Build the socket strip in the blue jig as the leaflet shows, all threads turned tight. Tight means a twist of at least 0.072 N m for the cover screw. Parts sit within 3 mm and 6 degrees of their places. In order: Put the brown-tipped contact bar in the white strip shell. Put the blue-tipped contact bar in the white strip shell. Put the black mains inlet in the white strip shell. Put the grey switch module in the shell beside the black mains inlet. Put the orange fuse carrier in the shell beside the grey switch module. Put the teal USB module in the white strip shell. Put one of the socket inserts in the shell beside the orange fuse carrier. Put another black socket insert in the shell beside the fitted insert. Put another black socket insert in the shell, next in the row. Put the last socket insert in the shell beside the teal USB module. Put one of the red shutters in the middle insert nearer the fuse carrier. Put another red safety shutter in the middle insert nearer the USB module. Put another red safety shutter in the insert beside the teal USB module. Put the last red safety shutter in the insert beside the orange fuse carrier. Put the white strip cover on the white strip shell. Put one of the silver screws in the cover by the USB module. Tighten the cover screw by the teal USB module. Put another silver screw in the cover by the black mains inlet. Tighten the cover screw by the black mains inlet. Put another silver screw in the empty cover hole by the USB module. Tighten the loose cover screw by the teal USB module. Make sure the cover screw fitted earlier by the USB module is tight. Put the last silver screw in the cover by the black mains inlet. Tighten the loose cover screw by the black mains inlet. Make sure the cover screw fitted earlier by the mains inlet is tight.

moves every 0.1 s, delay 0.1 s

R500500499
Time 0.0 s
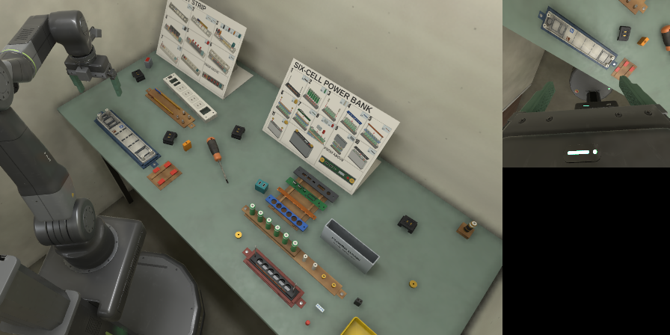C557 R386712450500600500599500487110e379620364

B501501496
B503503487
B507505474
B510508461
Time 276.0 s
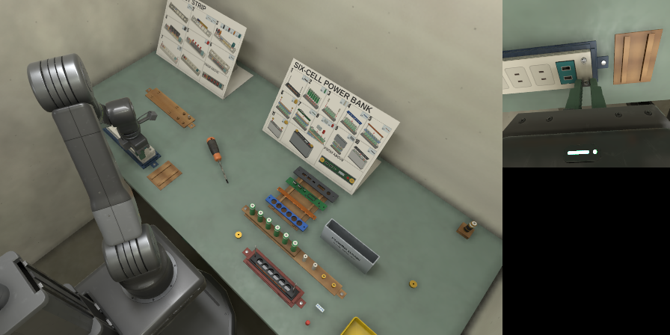C557 R404774433500600501578501437013e407637383

R502501500500443500500
R501500501501443500500
R501500501501443500500
R500500500501443500500
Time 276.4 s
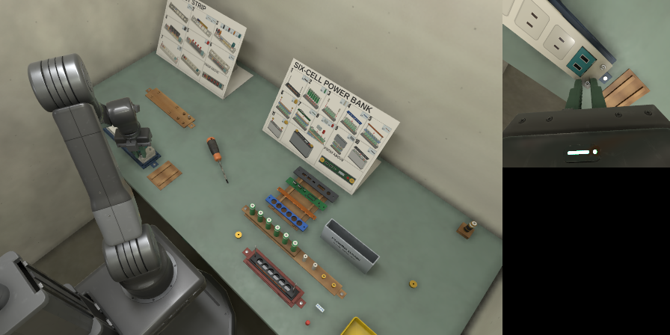C557 R405774433500600500600500505013e407637383

R500500500500443500500
R500500499500443500500
R500500499501443500500
R500500499501443500500
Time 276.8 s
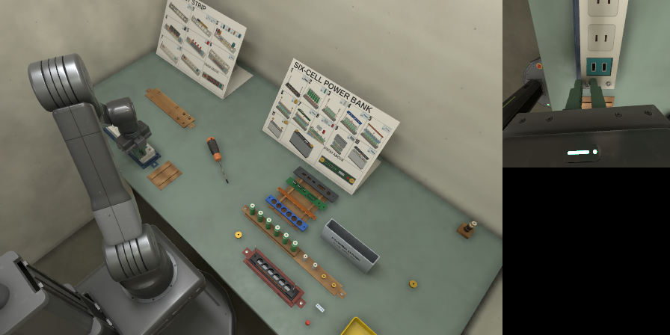C557 R405774433500600500555500584013e407637383

R500500499500443500500
R501500499500443500500
R501500500501443500500
R501500500501443500500
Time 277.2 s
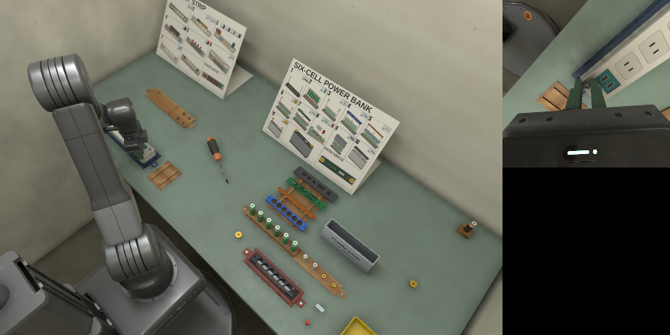C557 R405774433499600500474500597013e407637383

R501500500501443499500
R501500500500443499500
R501500499500443500487
R501500499500443500500
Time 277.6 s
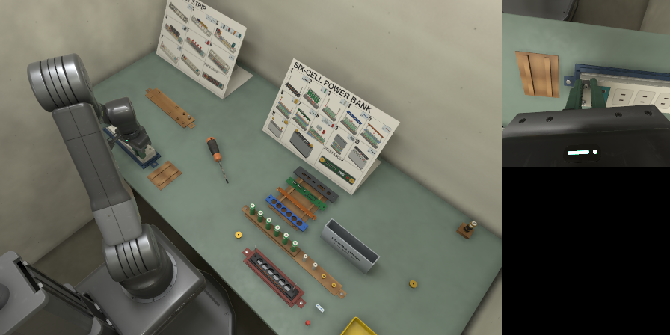C557 R405774433500600500411500545013e407637383

R501500499501447500500
R500500500500467500500
R499500500500491501500
R499500500500521501500
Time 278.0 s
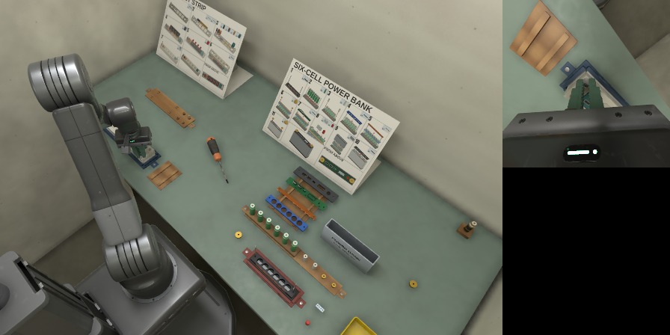C557 R405774433500600501401500487008e407637383

R499500500500545501500
R500500500500556500500
R500500500500558500500
R500500499500558501500
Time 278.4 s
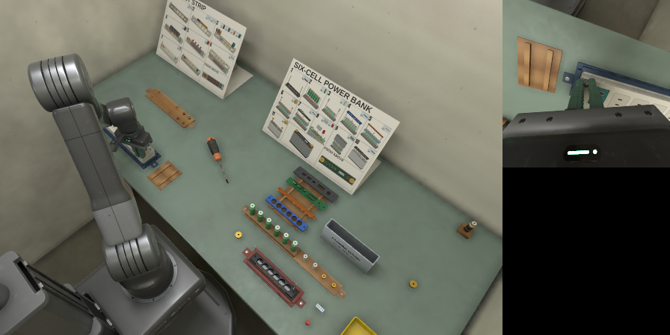C557 R405774433500600500412500547008e407637383

R500500499500558501500
R500500499500557500500
R500501499500557500500
R501501499500557500500
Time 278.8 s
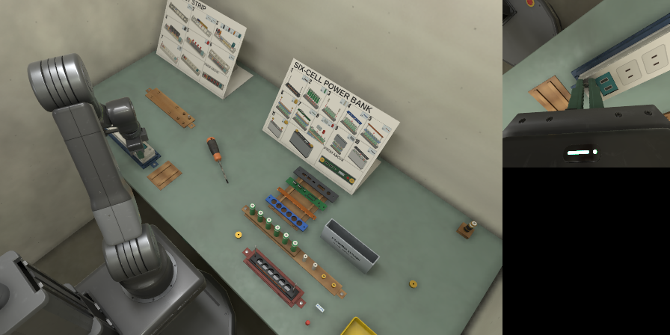C557 R405774433500600501476499597008e407637383

R501501498500557501500
R501501498500557501500
R501501498500557500500
R500501498499557500500
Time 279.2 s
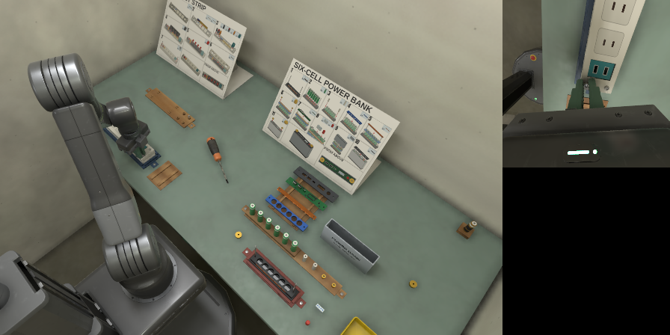C557 R405774433500600501556499583008e407637383

R500501498499557501500
R500501497499557501500
R500501497500557501500
R500501497500557501500
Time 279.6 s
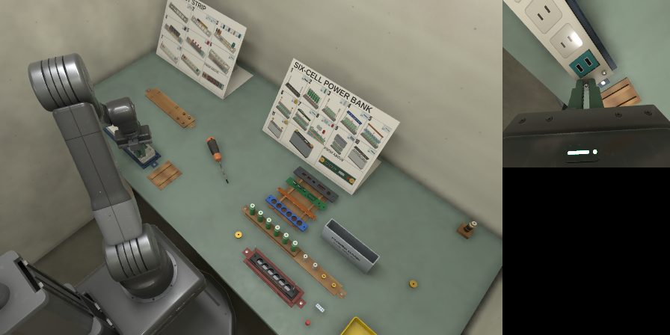C557 R405774434500600501599500513008e407637383

R500501497499557501500
R499501497499557501500
R499501497499557501500
R499501498500557501500
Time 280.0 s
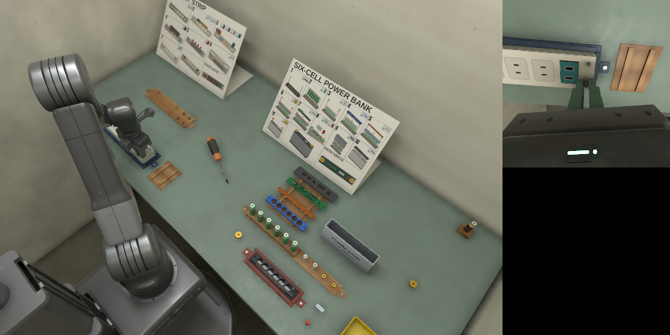C557 R405774433500600501582500443008e407637383

R499501498500557501500
R499501498500557501500
R499501498500557502500
R499501498500557502500
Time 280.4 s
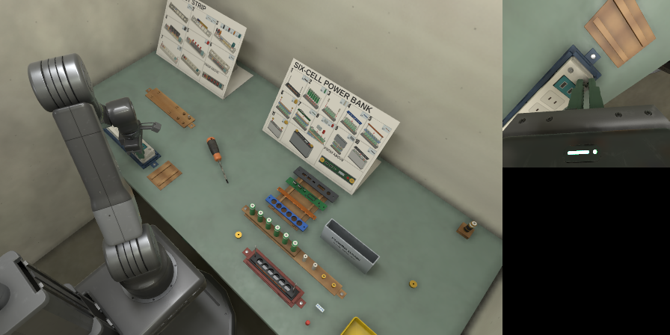C557 R405774433501600501503501400008e407637383

R499501499500557501510
R498501499500557501505
R498501499500553501500
R499501499500533501500
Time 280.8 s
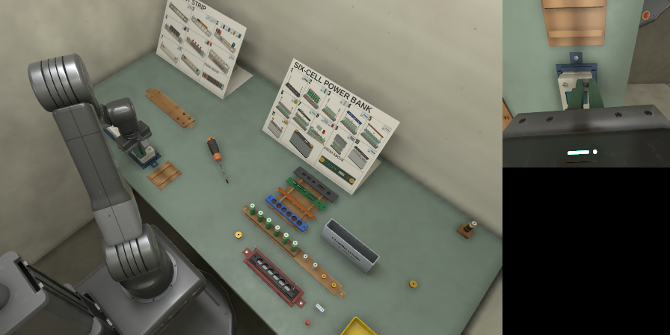C557 R405774433500600501428501431008e407637383

R499501499500512501500
hold
hold
R499501499500500500500
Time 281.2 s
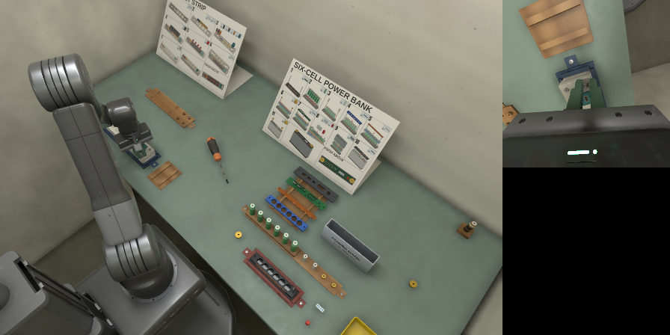C557 R405774433500600501415500447013e407637383

hold
hold
hold
R500501499500477501500
R500501499500454500500
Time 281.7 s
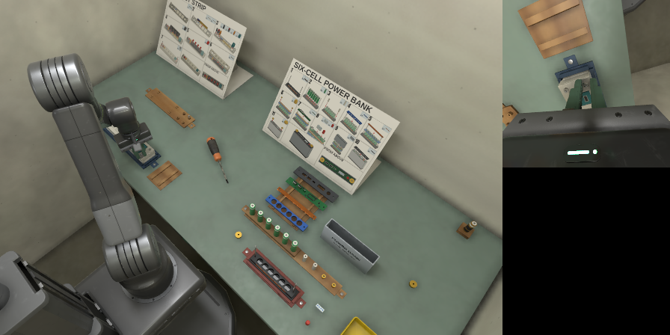C557 R405774433500600500415500447013e407637383

R501501499500445500500
R501501499500445500500
R501501499500445500500
R501501500500444500500
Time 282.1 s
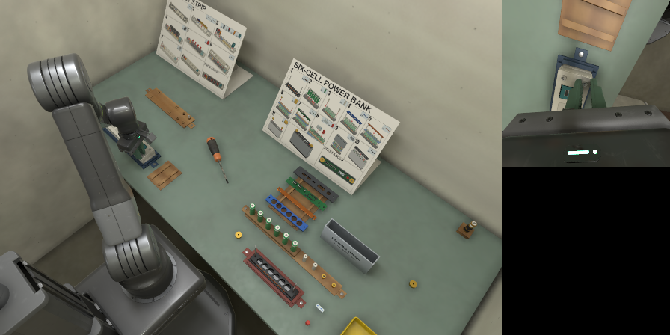C557 R405774433500600500462500408013e407637383

R501501500501445500500
R501501500501445500500
R501501499500445500500
R501501500500445500500
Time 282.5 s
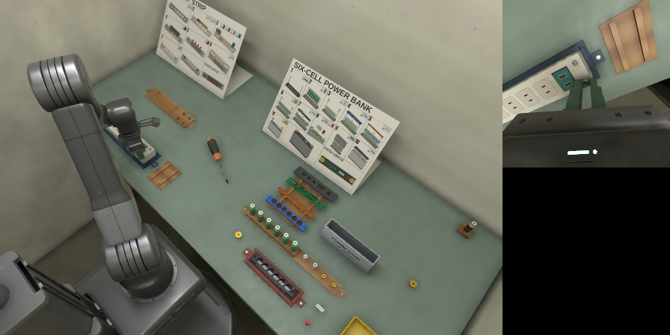C557 R405774433500600501550501413013e407637383

R501501500501445500500
R501501501501445499500
R501501501500445499500
R501501501500445500500
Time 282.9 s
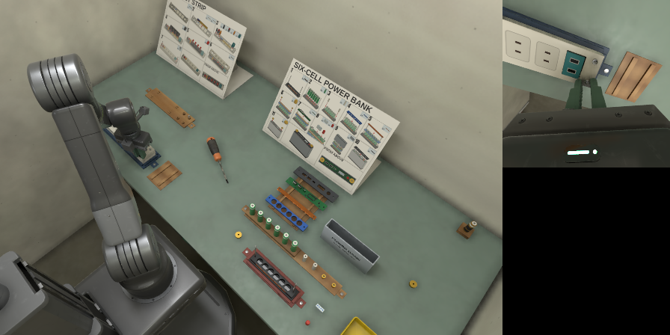C557 R405774433500600501597500476013e407637383

R501501500501445500500
R500501499501445500500
R500501500500445500500
R500501500500445500500
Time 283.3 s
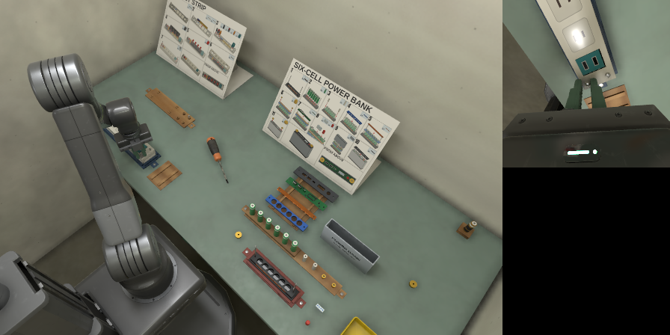C557 R405774433500600501589500545013e407637383

R501501499500445500500
R500501499501445500500
R501501499501445500500
R501501499500445500500
